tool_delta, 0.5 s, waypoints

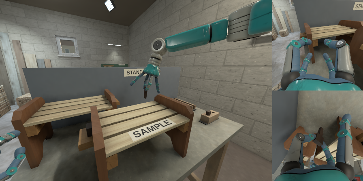R 51 117 480, -30 95 -4, 13 0 -99, 19, tips 0 -15 122, 81 0 120, 0 18 122, -79 0 121. L -293 168 160, -20 3 98, 72 -68 17, 48, tips 0 31 123, 31 0 123, 0 -31 124, -31 0 123. Base. Head -35 15. Camera 327, 0 26 97, 100 0 0

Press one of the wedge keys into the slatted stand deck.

R345502527487500459485t500522485i505500497m500467476r500500500 L500500500500500500499t500500500i500500500m500500500r500500500 B500500500
